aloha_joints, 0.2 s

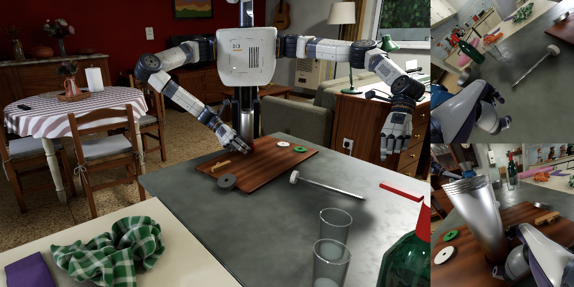R joints 82 37 -134 116 147 32 -5, 429 -8 35, -12 73 -67, 99 16 0, 57, tips 15 11 124, 24 83 125, 7 82 126, -10 43 56, -22 41 51. L joints 85 49 -103 47 127 -47 -49, 695 432 116, -1 0 -100, -85 53 1, 17, tips 15 -24 124, 15 -69 125, 6 -43 75, -10 -40 66, -21 -39 60. Torso joints 715. Base. Camera 1582 -23 519, -92 -9 -37, -8 100 -4
[1.484, 0.853, -1.805, 0.826, 2.220, -0.826, -0.847, 0.18, 0.015, -0.024, 0.124, 0.015, -0.069, 0.125, 0.006, -0.043, 0.075, -0.010, -0.040, 0.066, -0.021, -0.039, 0.060, 1.437, 0.651, -2.342, 2.018, 2.572, 0.562, -0.091, 0.59, 0.015, 0.011, 0.124, 0.024, 0.083, 0.125, 0.007, 0.082, 0.126, -0.010, 0.043, 0.056, -0.022, 0.041, 0.051, 0.715, 0.000, 0.000, 0.000]

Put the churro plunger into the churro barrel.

[1.443, 0.842, -1.854, 0.838, 2.174, -0.672, -0.676, 0.18, 0.015, -0.024, 0.124, 0.016, -0.069, 0.125, 0.006, -0.043, 0.075, -0.010, -0.040, 0.066, -0.021, -0.039, 0.060, 1.429, 0.653, -2.339, 2.014, 2.561, 0.562, -0.089, 0.44, 0.018, 0.055, 0.112, 0.022, 0.059, 0.121, 0.006, 0.061, 0.120, -0.010, 0.042, 0.056, -0.021, 0.041, 0.052, 0.716, 0.000, 0.000, 0.000]
